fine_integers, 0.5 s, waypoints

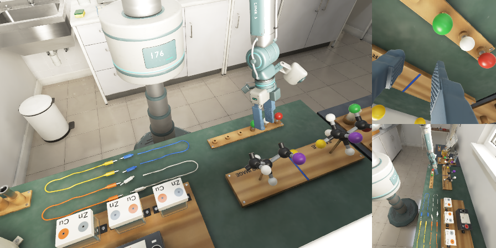R 579 232 105, 31 11 -94, -20 98 5, 44. Base. Camera 914 -285 683, -61 31 -73, 49 87 -4
57885,23198,10504,-2662,28003,1173,4370,0,0,0

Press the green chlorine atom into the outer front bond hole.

51972,24045,8052,1903,26360,-479,4370,-9,-5,0
